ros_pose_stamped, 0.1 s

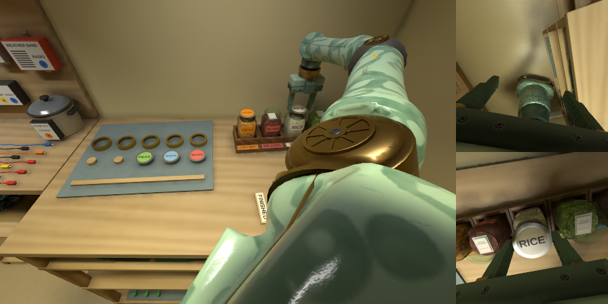R 195 -790 160, -2 1 -100, -81 -59 1, 66. L 570 149 186, -3 0 -100, 0 -100 0, 110. Base. Head -59 45. Camera 88 -70 580, 36 -61 -70, -86 -51 0
right_pose: {position: {x: 0.1948, y: -0.7901, z: 0.1597}, orientation: {x: -0.891, y: 0.454, z: 0.010, w: 0.002}}
right_gripper: {position: 0.0656}
left_pose: {position: {x: 0.5700, y: 0.1492, z: 0.1858}, orientation: {x: -1.000, y: 0.000, z: 0.016, w: 0.001}}
left_gripper: {position: 0.1100}
base: {forward: 0.0000, left: 0.0000, turn_left: 0.000}
head: {pan: -1.035, tilt: 0.779}

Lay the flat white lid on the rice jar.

right_pose: {position: {x: 0.1947, y: -0.7895, z: 0.1531}, orientation: {x: -0.891, y: 0.454, z: 0.010, w: 0.002}}
right_gripper: {position: 0.0627}
left_pose: {position: {x: 0.5697, y: 0.1489, z: 0.1861}, orientation: {x: -1.000, y: 0.000, z: 0.016, w: 0.001}}
base: {forward: 0.0000, left: 0.0001, turn_left: 0.000}
